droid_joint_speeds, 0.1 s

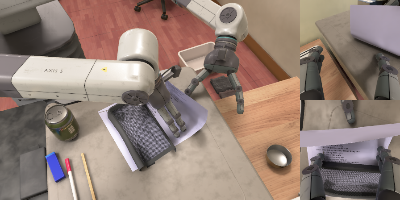R joints 89 -14 -91 43 -93 73 -130, 560 235 46, -1 19 -98, 99 11 1, 126, tips 0 -74 145, 12 74 147, -12 75 146. L joints 12 47 1 86 -80 58 -167, 614 367 52, 55 -65 -53, -80 -60 -9, 126, tips 0 75 145, 12 -74 147, -12 -74 147. Torso joints 185. Camera 875 51 571, -55 27 -79, 51 86 -7

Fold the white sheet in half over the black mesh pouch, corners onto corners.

[0.00, -0.01, 0.00, 0.00, 0.00, 0.00, 0.02, 0.00, 0.000, 0.000, 0.000, 0.000, 0.000, 0.000, 0.000, 0.000, 0.000, -0.07, 0.01, 0.04, 0.05, 0.00, -0.04, 0.02, 0.00, 0.000, 0.000, 0.000, 0.000, 0.000, 0.000, 0.000, 0.000, 0.000, 0.000]
